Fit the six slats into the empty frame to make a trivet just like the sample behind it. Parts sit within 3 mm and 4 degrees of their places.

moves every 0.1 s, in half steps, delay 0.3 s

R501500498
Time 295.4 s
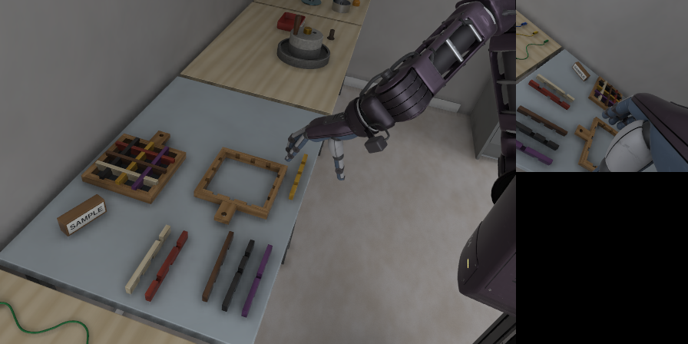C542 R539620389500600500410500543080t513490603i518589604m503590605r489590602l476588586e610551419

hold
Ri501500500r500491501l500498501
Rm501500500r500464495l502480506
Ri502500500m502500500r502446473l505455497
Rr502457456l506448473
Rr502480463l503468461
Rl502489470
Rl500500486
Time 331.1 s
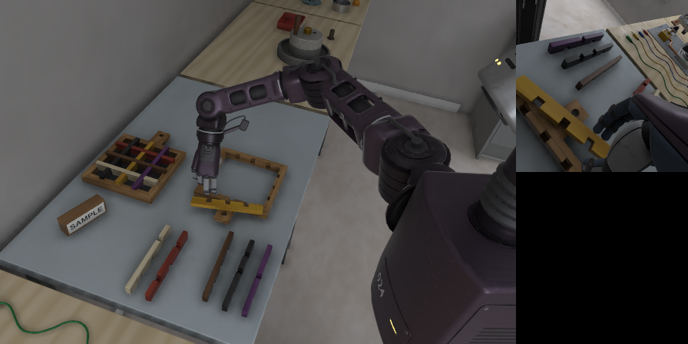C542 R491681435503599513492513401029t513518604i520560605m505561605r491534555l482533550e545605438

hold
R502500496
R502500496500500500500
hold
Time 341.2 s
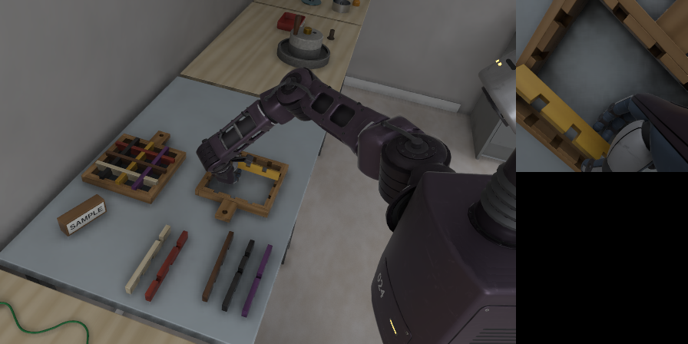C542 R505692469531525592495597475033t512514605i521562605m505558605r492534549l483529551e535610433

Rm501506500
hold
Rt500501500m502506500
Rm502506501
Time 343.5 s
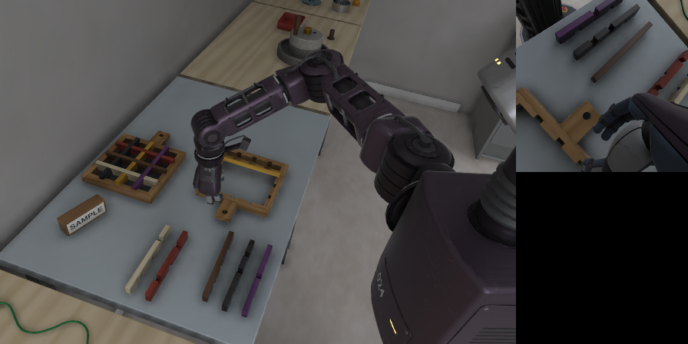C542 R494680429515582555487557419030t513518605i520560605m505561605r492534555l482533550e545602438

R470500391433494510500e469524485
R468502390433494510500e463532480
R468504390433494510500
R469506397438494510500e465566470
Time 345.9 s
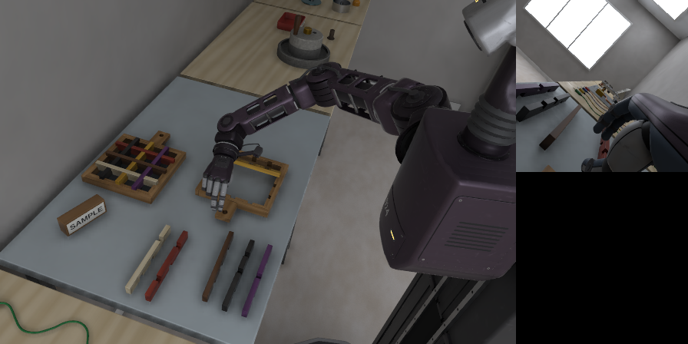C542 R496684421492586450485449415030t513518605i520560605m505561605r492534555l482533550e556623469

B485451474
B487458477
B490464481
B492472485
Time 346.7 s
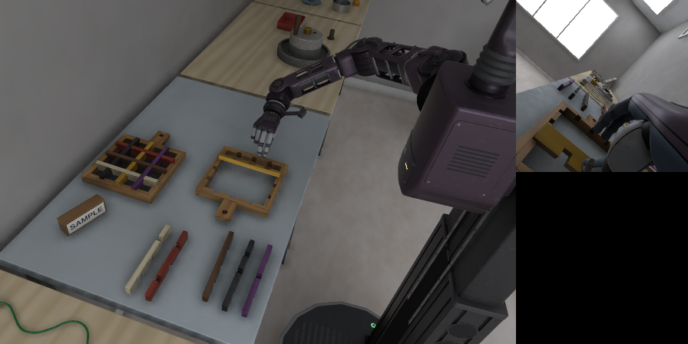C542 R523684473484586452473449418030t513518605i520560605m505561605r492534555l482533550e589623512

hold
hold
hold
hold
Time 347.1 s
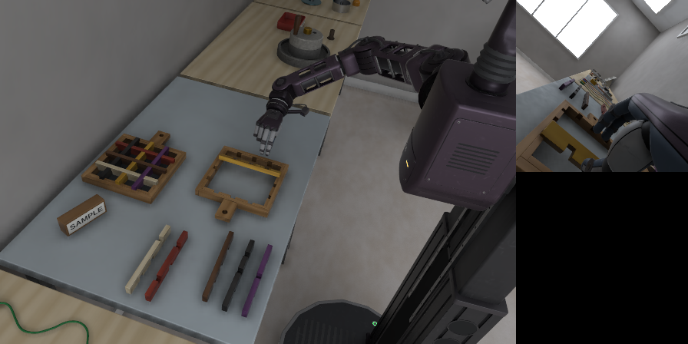C542 R525684476484586452472449418030t513518605i520560605m505561605r492534555l482533550e592623514

hold
hold
R490508489
R483518481499498502500e483528485
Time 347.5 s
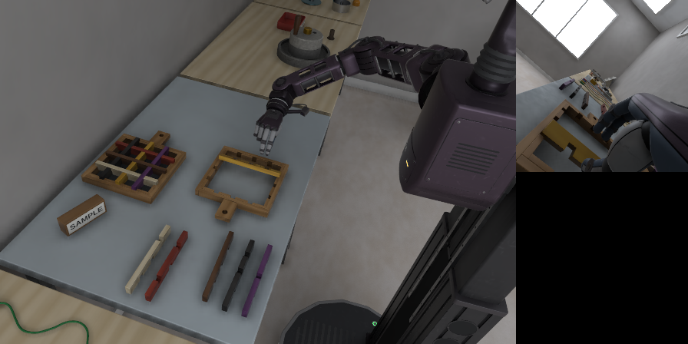C542 R525684477484586452472449419030t513518605i520560605m505561605r492534555l482533550e592623514

R484526477e486534482
R492528480e493534483
R495526482e496528485
R497524483e495524487
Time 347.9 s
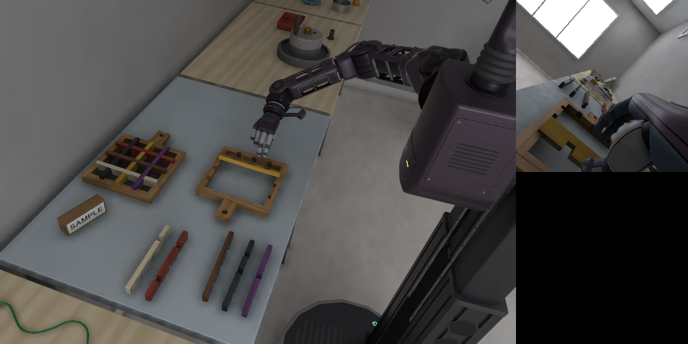C542 R523685475483586451473449419030t513518605i520560605m505561605r492534555l482533550e590625513

R498518486e496520489
R496512489500500500500e497516492
R499508493e501512494
R500504496e502510496
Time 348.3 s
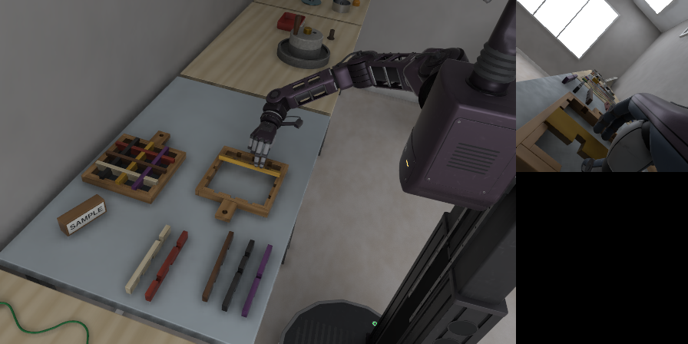C542 R522692471484586451473449419030t513518605i520560605m505561605r492534555l482533550e588632509

hold
hold
hold
Rt500505500i500496500m500495500
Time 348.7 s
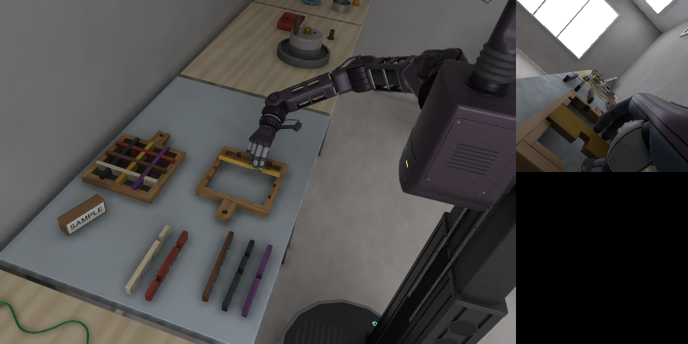C542 R521693470484586451473448419030t513518605i520560605m505561605r492534555l482533550e588634508

hold
Rt500505500i500496500m500495500
Rt500505500i500496500m500495500
Rt500501499i500501500m500499499
Rt501508498i500497499m500496498r500500499l500500499
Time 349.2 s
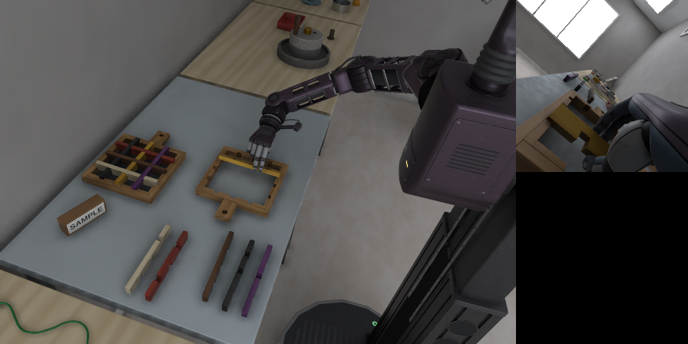C542 R521693470484586451473448419022t513522605i520557605m505557606r492534555l482533550e588634508

Rt501515495i499494498m500493496r500500497l500500498
Rt502519494i499491498m500490497l501500498
Rm500490497l501500498
Ri499491498r500500498l501500498
Rm499490496r500500498
Rr500500498l500500498
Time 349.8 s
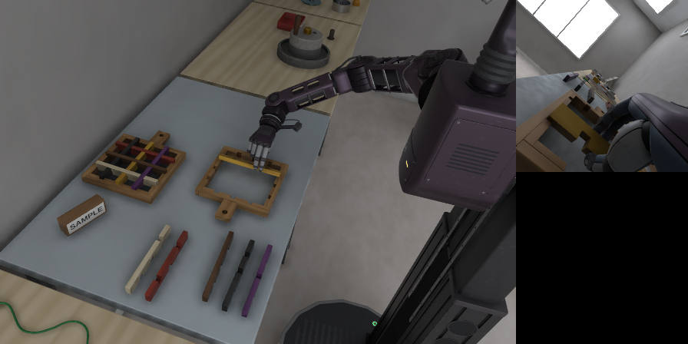C542 R521693470484586451473448419019t513524604i520556605m505556605r492534553l482533549e588634508

hold
Rr500500498l501499501
hold
hold
Rl501499501
Rl501499501
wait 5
R501494498
R501486498
R499476497e512498503
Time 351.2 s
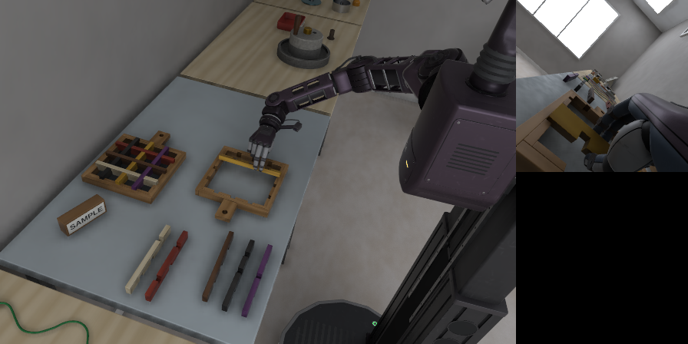C542 R521693470484586451473448419019t513524604i520556605m505556605r492533549l483531548e588634508

R499468497e515500505
R501460498e518494509
R501458498
R501472498
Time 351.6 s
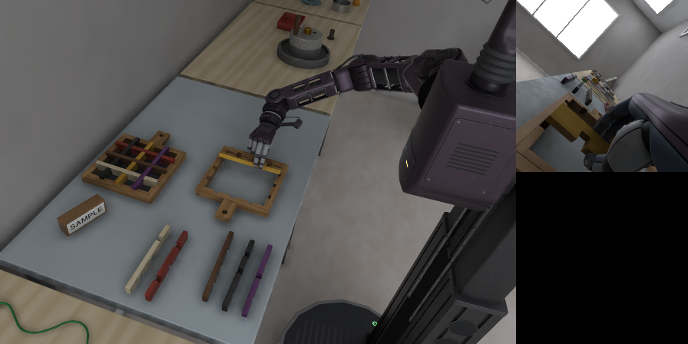C542 R521691470484586451473448419019t513524604i520556605m505555605r492533549l483531548e589634509

hold
hold
R501498498
R499496497503498499500
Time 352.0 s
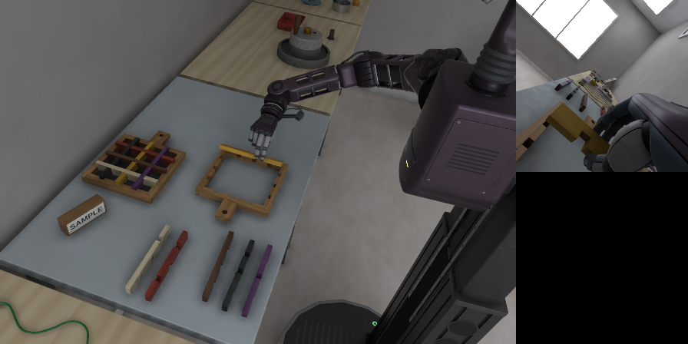C542 R521684470484586451473449418019t513524604i520556605m505555605r492533549l483531548e592632511

R495492496511490496500
R492490494522478495500
R487490494535466492500
R484494492544458492500
R484496492549456495500
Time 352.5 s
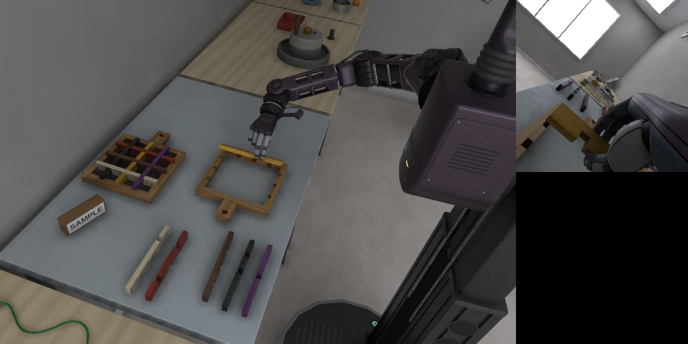C542 R521683470485586452474450418019t513524604i520556605m505555605r492533549l483531548e591631511

R484498492551456500500e433456483
R486496491551454504500e436442485
R488496492549452508500e435436482
R488498492548452512500e445442480
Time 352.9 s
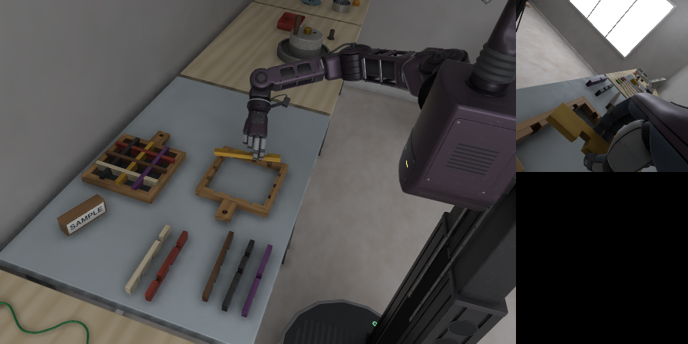C542 R518682470500598479499479402019t513524604i520556605m505555605r492533549l483531548e578626508

R490498493548454516500e458448482
R493500492547454522500e467464482
R493500492543454525500e479470488
R492500494540454528500
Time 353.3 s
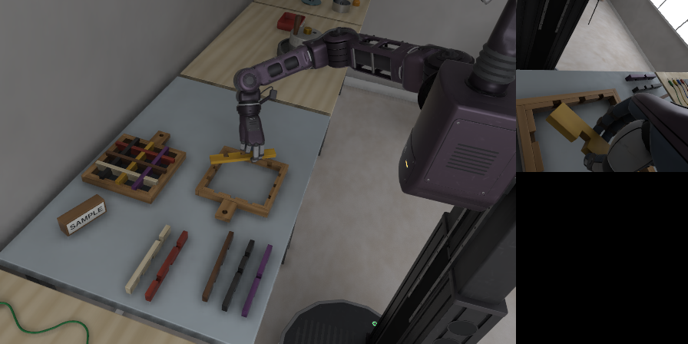C542 R516682470498599510528510405019t513524604i520556605m505555605r492533549l483531548e565614504

R494502495539454530500
R494502495536454535500
R493502497533452538500
R494504499529454541500
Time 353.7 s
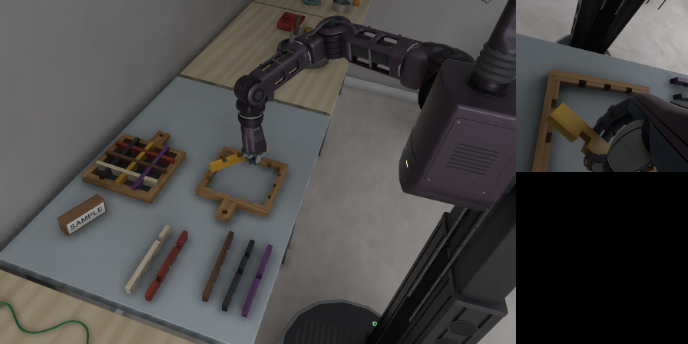C542 R513682470470587539554549432019t513524604i520556605m505555605r492533549l483531548e560607501

R493504501526454543500
R493506501520458541500e530524521
R494510499516462536500
R496526498510476525500
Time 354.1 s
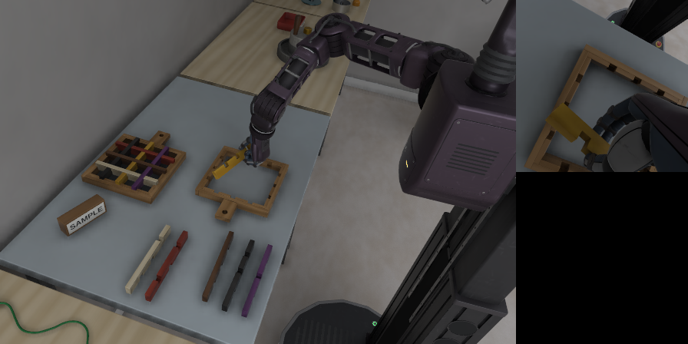C542 R510682470440567543556574463019t513524604i520556605m505555605r492533549l483531548e560606502

R499538497505488513500
R501526498
R501510498
hold
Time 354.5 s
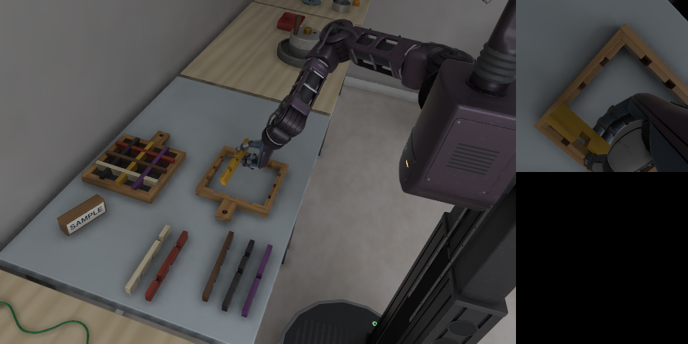C542 R508684470414542530540591488019t513524604i520556605m505555605r492533549l483531548e565612504

hold
hold
R501506498
R504514497498502499500
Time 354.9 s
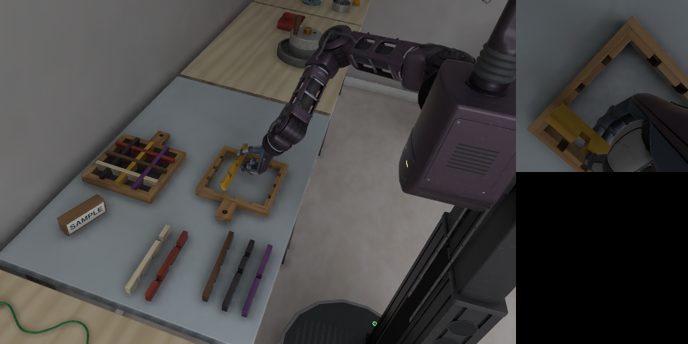C542 R508689470412539528537592490019t513524604i520556605m505555605r492533549l483531548e565615504

R504516497
R501512498
R501510498
hold
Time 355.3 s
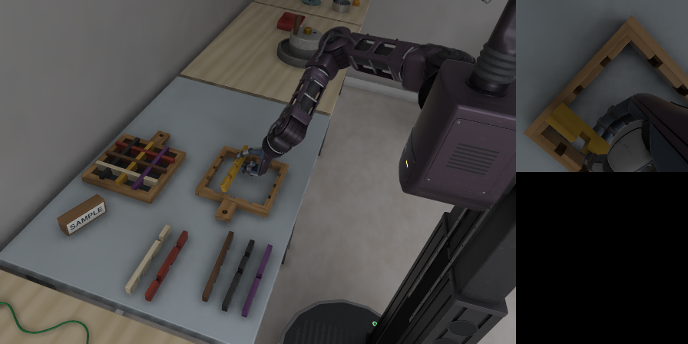C542 R508690470412539528538592489019t513524604i520556605m505555605r492533549l483531548e565615504

R501502498
hold
hold
hold
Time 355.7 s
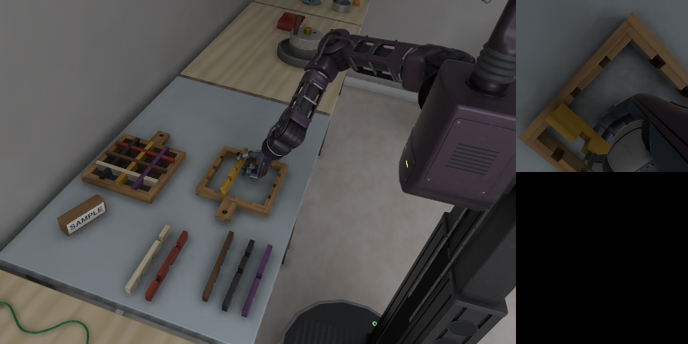C542 R508692470412539528538592489019t513524604i520556605m505555605r492533549l483531548e565617503

Rt499500500i500504500m500504500l500499502
Rt499500500m501504499
Rt500501500i499504499m501504499
Rt500501500i500504500m501504500l501499501
Ri501505500m500505501l501499501
Ri501503501m500503501l501499501
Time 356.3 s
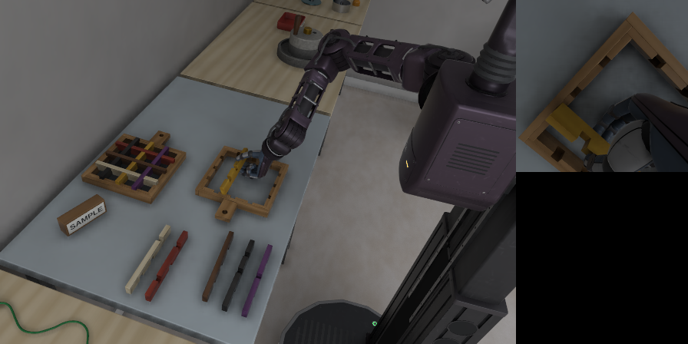C542 R508692470412539528538592489022t513523604i520558605m505558605r492533549l483530549e565617503

hold
hold
hold
R504500497
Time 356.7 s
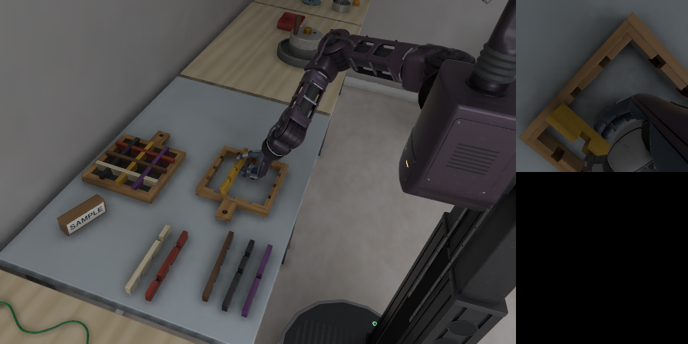C542 R508692470412539528538592489028t512522605i520563605m506563605r492534549l483529551e565617503

R507500495
R509500495
R509500495
R509500495
R507500495
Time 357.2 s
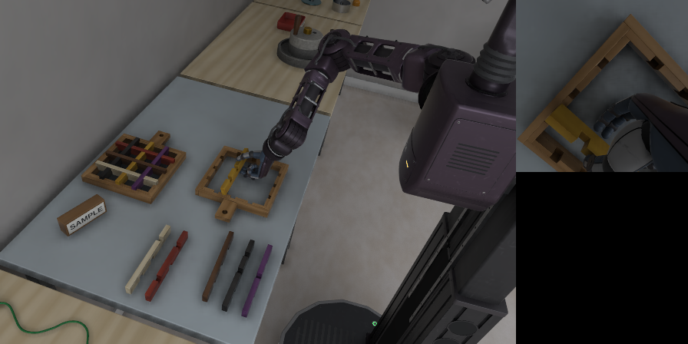C542 R509692469412539528538592489028t513522605i520563606m506563605r492534549l483529551e565617503

hold
hold
hold
Rt498488500
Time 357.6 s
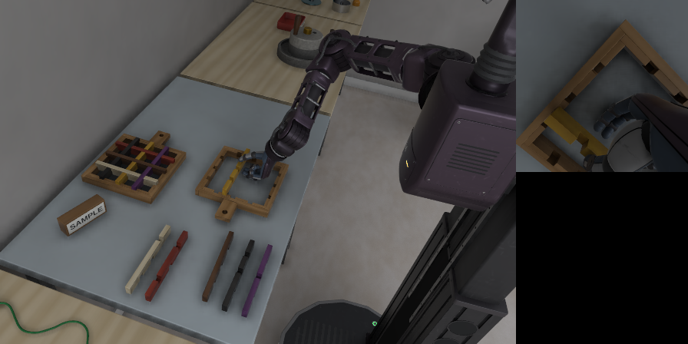C542 R510693469412539528538592489028t513522605i520563606m506563605r492534549l483529551e566617504

Rt498487500
Rt499487499m499500500
Rt500496500i499500500
Rt500502500i498500500m498500500
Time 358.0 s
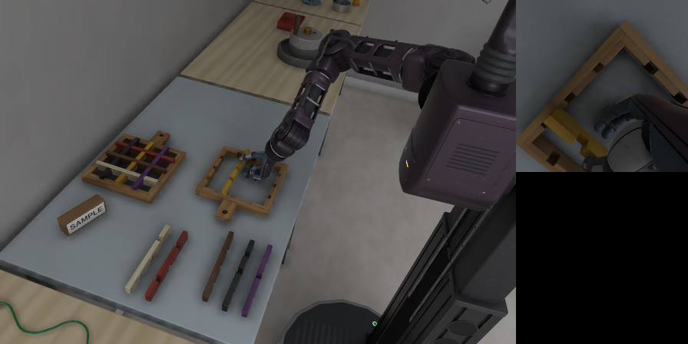C542 R510693469412539528538592489030t512521605i520563606m506563605r492534549l483529551e566617504

Rt500504500
hold
Ri499500500
hold
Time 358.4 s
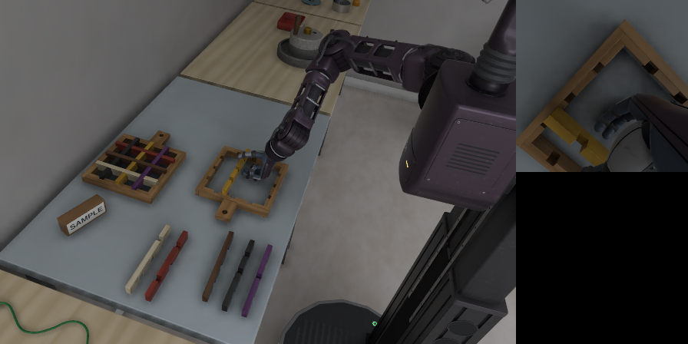C542 R510693469412539528538592489039t511511605i519563606m504563605r492534549l483529551e566617504

hold
R508494497
R513490495
R516478494
R512466493
R507446495
R502434496501506498500
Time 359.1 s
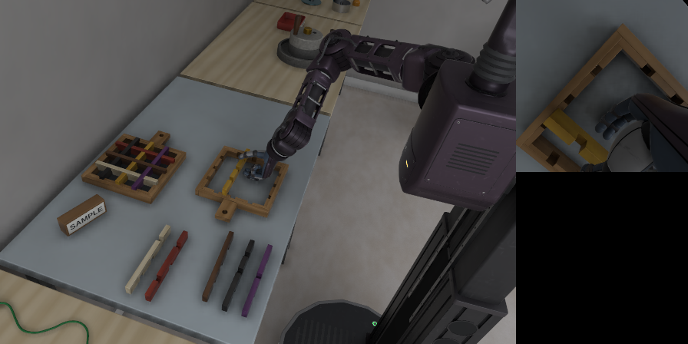C542 R511692469413539528538592489037t511513604i518563605m504563605r492534549l483529551e566617504

R495444491498528490500e476466491
R491468487493550483500e446462465
R486486482488562479500e431452449
R485494484485566480500e438454448
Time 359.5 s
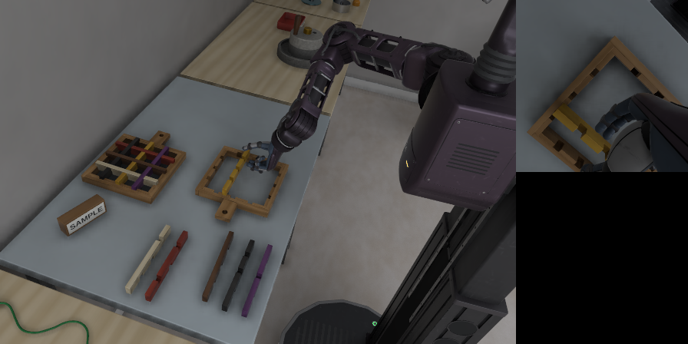C542 R513682468413540529538592488037t511513604i518563605m504563605r492534549l483529551e567612506

R487496485484566481500e453464455
R488496488481568484500e466478464
R488496488479566488500e480492477
R488496488478566490500e487494485
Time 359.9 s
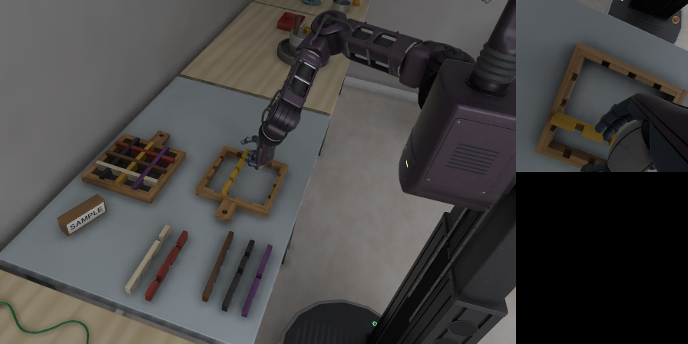C542 R512678466437553557540585465037t511513604i518563605m504563605r492534549l483529551e555603498

R489498490477566491500e490492489
R486496491476566495500
R488496492474566499500
R490498493475566501500
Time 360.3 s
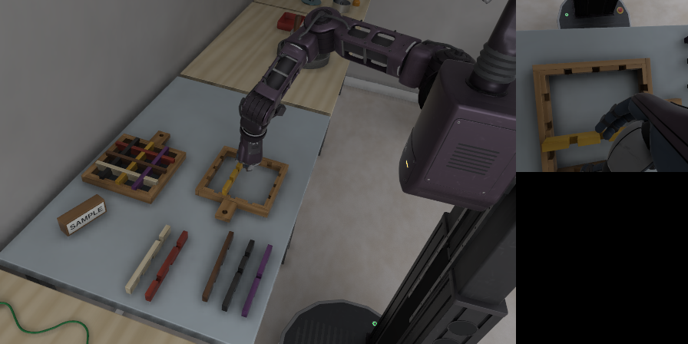C542 R510678464475567570524574437037t511513604i518563605m504563605r492534549l483529551e550600492

R492498494476566504500
R492498494477566507500
R492496494478566509500
R492498494479566512500
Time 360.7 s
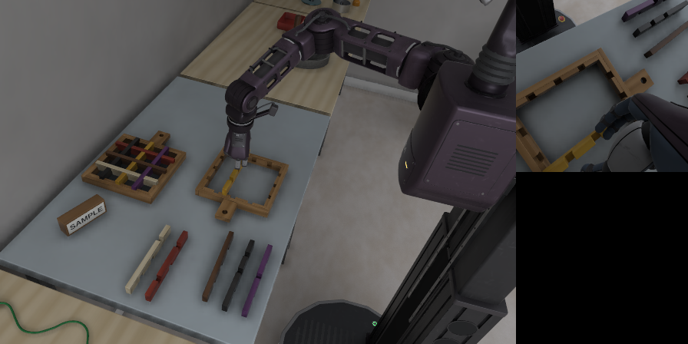C542 R508677463505578562495562422037t511513604i518563605m504563605r492534549l483529551e551601493

R494498495481566516500
R494498495482566518500
R495498493483566521500
R496498494487566523500
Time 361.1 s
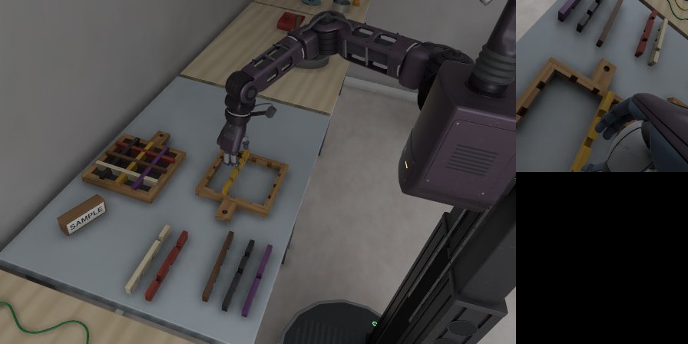C542 R507677461527589537450546427037t511513604i518563605m504563605r492534549l483529551e556604498

R497498492489568523500
R497498492491568523500
R498498490495568524500
R496500489499566526500
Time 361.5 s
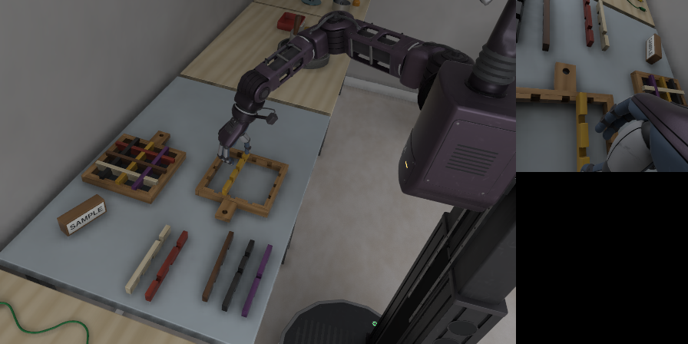C542 R505678460526596514415529456037t511513604i518563605m504563605r492534549l483529551e562605504

R496504489500562524500e495524491
R495510491501554521500e485520484
R497522492504540515500e484526481
R501530494502526510500e490528484
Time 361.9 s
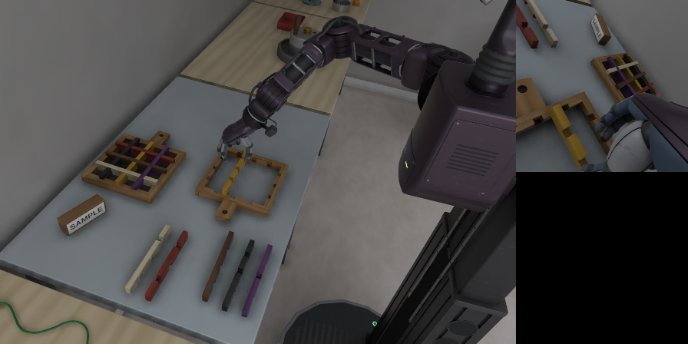C542 R504678458512599500401512500037t511513604i518563605m504563605r492534549l483529551e566610505

R502522496
hold
hold
hold
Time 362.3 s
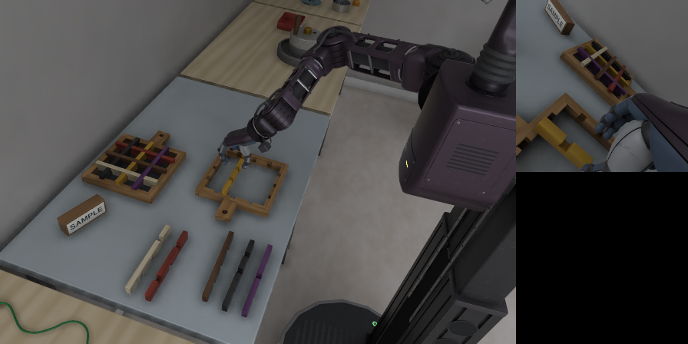C542 R503681457501600500404501528037t511513604i518563605m504563605r492534549l483529551e563615502

R501516498t501505500i502495500m502495500r500500506l499504499
R501534498
R501538498t501505500l499503500
R503532499t501504500
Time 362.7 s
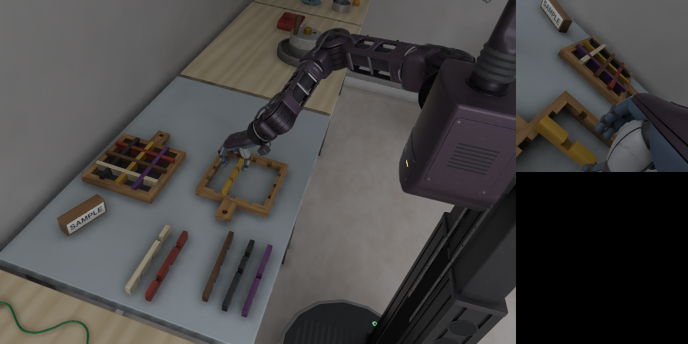C542 R503683457500600499405500531037t511513604i518563605m504563605r492534549l483529551e563616502

R502522496t501504499i500497499m500497499
R502516496t500502500i500499500m500499500
R501508498t501505499i500497499m500497499l500500499
Rt500499500i500501500m500501500l501500500
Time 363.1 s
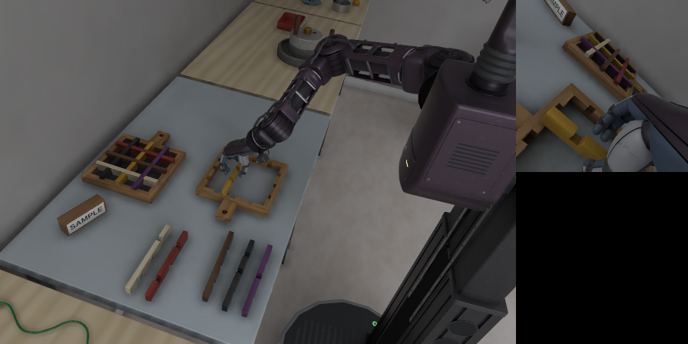C542 R503690457500600499405500531027t512519604i520558605m506558605r492533555l482533550e563620500

Rt500499500
Rt500498501
Rt500503501i500497501m500496501
hold
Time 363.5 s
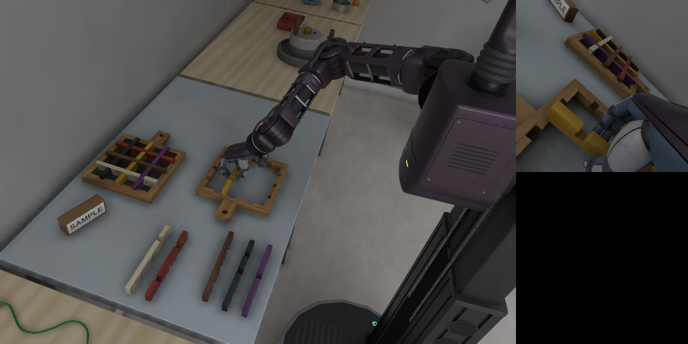C542 R503692457500600499405500531022t513522604i520557605m506556605r492533555l482533550e563621500

Rt500505500i500495500m500495500
Rt500506500i500493500m500494500
Rt500505500i500494500m500494500
Rt500505500i500494500m500494500
Rt500500499i500493499m500499499
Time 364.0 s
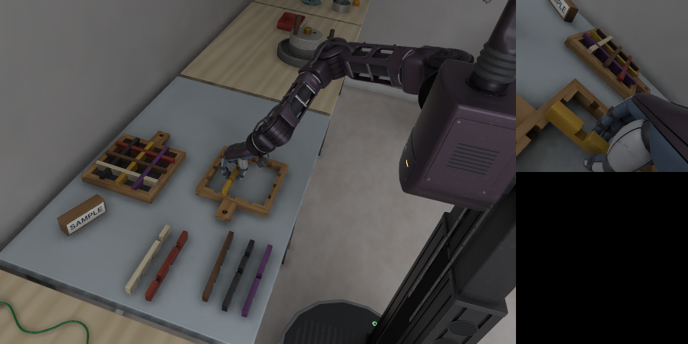C542 R503692457500600499405500531017t513524605i520554606m506553606r492533555l483533550e563621500

Rt500506498i500497498m500497498
Rt501514496i499495498m499495497r500501498l500500498
Rt502521493i498494497m499492496r500500497
Ri498492497m499491496l500500498
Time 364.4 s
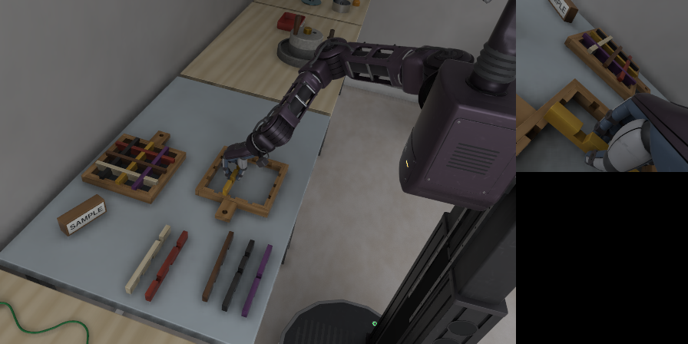C542 R503692457500600499405500531009t513527605i520549606m506549606r492533555l483533550e563621500

Ri498490496r500500498l500500498
Rr500500498
Rr500500498l500500498
Rr500500498
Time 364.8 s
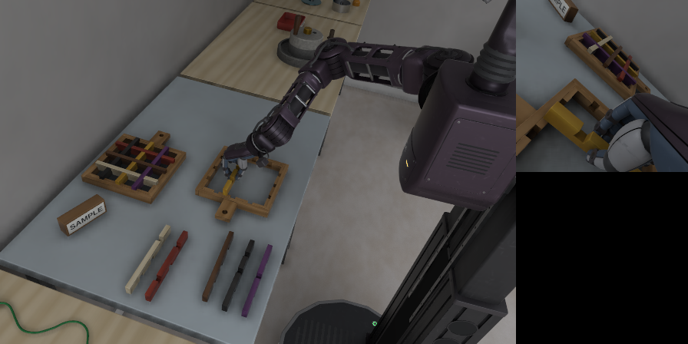C542 R503692457500600499405500531007t513529604i520548606m505548605r492534553l483533548e563621500

Ri498491497r499500498l502499501
hold
hold
Rl501499502
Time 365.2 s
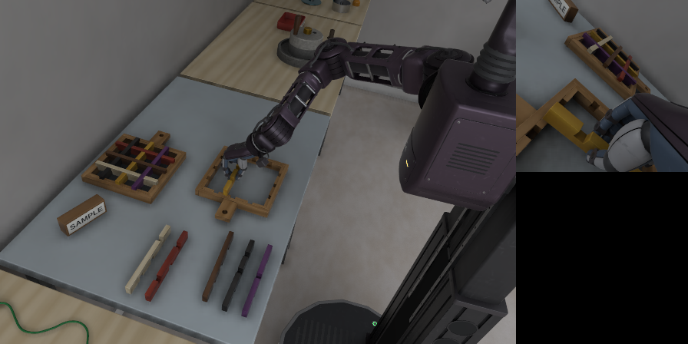C542 R503692457500600499405500531007t513528605i520548605m505548605r492534551l482533546e563621500

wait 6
R502492496
R502486496
R501478498
R501476498
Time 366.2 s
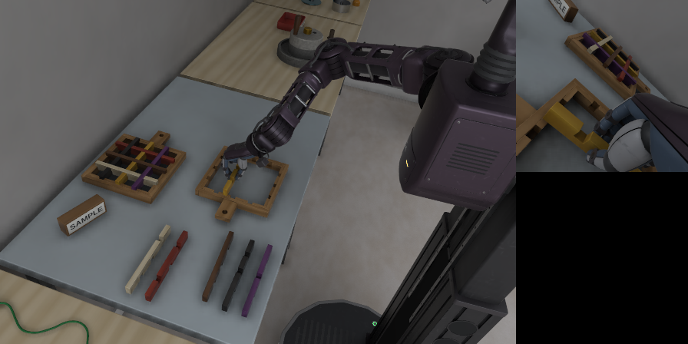C542 R503692457500600499405500531007t512529605i520548606m505548605r491534550l484531548e563621500

R501482498
hold
hold
hold
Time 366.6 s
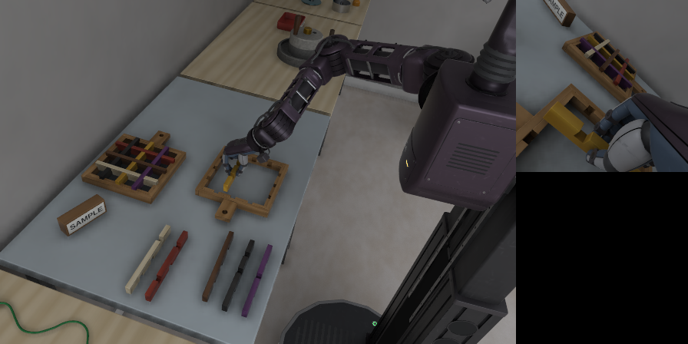C542 R503689457500600499405500531007t512529605i520548606m505548605r491534550l484531548e563619501

R513488495500502500500
R527480491499502502500e506488510
R528494491499502502500
R524514492
R514518493500502500500
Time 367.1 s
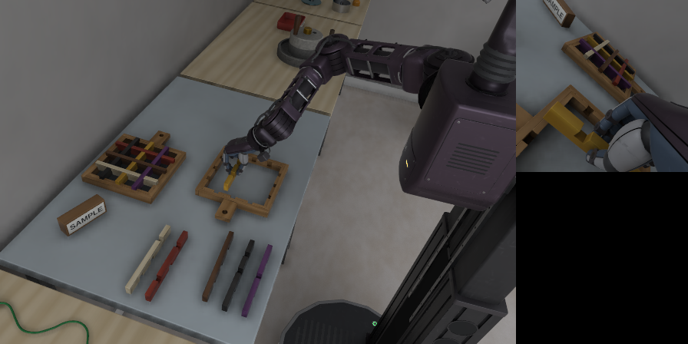C542 R504687456500600499405500532007t512529605i520548606m505548605r491534550l483531548e563619501

hold
hold
hold
hold
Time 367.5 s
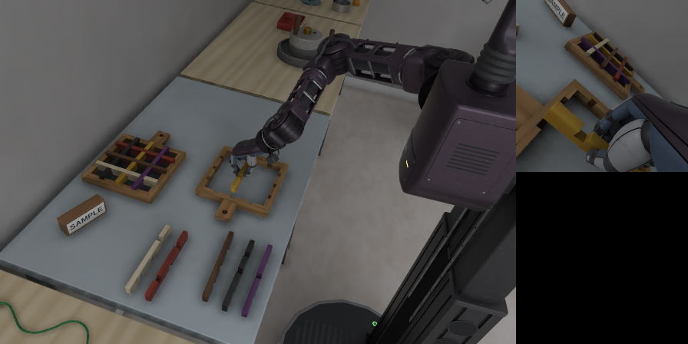C542 R509688455499600499406500533007t512529605i520548606m505548605r491534550l484531548e565619502

R501506498503500499500
R499512497505500498500
R499516497504500500500
R501516498
R504514497
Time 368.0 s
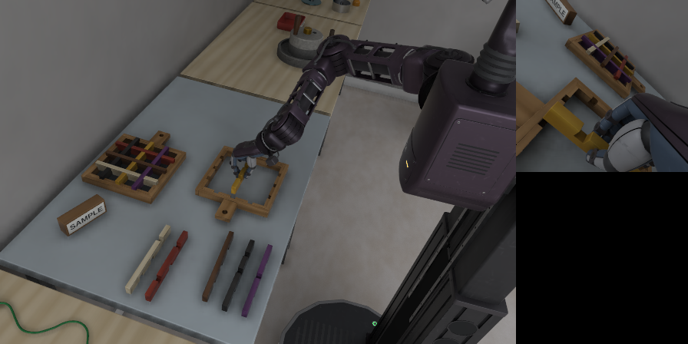C542 R509689455500600500406500533007t512529605i520548606m505548605r491534550l484531548e564620502

R502508496
R499504497
R498502499
R500502500
